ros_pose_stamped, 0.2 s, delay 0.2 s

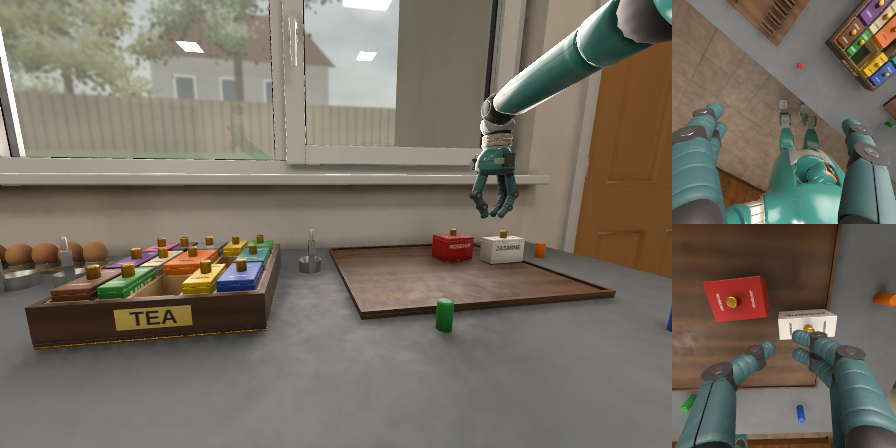R 313 -763 138, -1 -2 -100, -56 -83 3, 18, tips 0 -18 146, 12 17 147, -12 17 146. L 485 144 416, 0 0 -100, 0 -100 0, 126, tips 0 75 145, 12 -74 147, -12 -74 147. Base. Head -46 9. Camera 165 -67 205, 69 -71 -16, -72 -70 0
right_pose: {position: {x: 0.3134, y: -0.7630, z: 0.1379}, orientation: {x: 0.956, y: -0.294, z: -0.002, w: 0.012}}
right_gripper: {position: 0.0178}
right_thumb: {thumb_x: 0.0000, thumb_y: -0.0181, thumb_z: 0.1459}
right_index: {index_x: 0.0115, index_y: 0.0167, index_z: 0.1466}
right_middle: {middle_x: -0.0115, middle_y: 0.0169, middle_z: 0.1465}
left_pose: {position: {x: 0.4853, y: 0.1442, z: 0.4158}, orientation: {x: -1.000, y: -0.001, z: 0.001, w: 0.001}}
left_gripper: {position: 0.1261}
left_thumb: {thumb_x: 0.0000, thumb_y: 0.0751, thumb_z: 0.1454}
left_index: {index_x: 0.0115, index_y: -0.0741, index_z: 0.1465}
left_middle: {middle_x: -0.0115, middle_y: -0.0741, middle_z: 0.1465}
base: {forward: 0.0000, left: 0.0000, turn_left: 0.000}
head: {pan: -0.802, tilt: 0.161}

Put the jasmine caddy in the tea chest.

right_pose: {position: {x: 0.3136, y: -0.7625, z: 0.1382}, orientation: {x: 0.956, y: -0.294, z: -0.003, w: 0.013}}
right_thumb: {thumb_x: 0.0000, thumb_y: -0.0182, thumb_z: 0.1454}
right_index: {index_x: 0.0115, index_y: 0.0166, index_z: 0.1467}
right_middle: {middle_x: -0.0115, middle_y: 0.0167, middle_z: 0.1464}
left_pose: {position: {x: 0.4856, y: 0.1449, z: 0.4156}, orientation: {x: -1.000, y: -0.001, z: 0.001, w: 0.000}}
base: {forward: -0.0189, left: -0.0260, turn_left: 0.000}
